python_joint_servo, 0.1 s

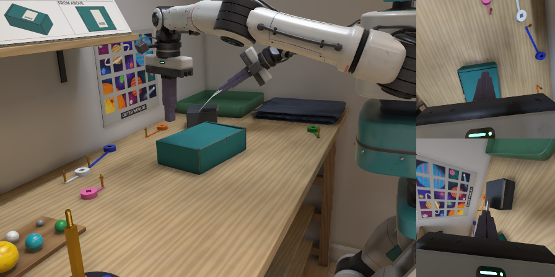R joints 93 68 -97 112 -131 40 -41, 621 -275 959, 81 21 -55, -53 -16 -84, 0. L joints 107 5 -111 43 -66 87 -66, 620 93 949, 5 -1 -100, 98 -19 5, 0. Torso joints 295. Base. Camera 65 983 1216, 42 -85 -31, -90 -43 -4
right.servo_j([1.621, 1.192, -1.691, 1.960, -2.280, 0.700, -0.722])
right.gripper.move(0.000)
left.servo_j([1.861, 0.093, -1.936, 0.756, -1.153, 1.511, -1.157])
left.gripper.move(0.000)
torso.move(0.295)
base.move(0.000, 0.000, 0.000)

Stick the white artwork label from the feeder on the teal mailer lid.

right.servo_j([1.582, 1.120, -1.682, 2.141, -2.594, 0.942, -0.329])
left.servo_j([1.862, 0.093, -1.936, 0.755, -1.153, 1.512, -1.158])
torso.move(0.294)
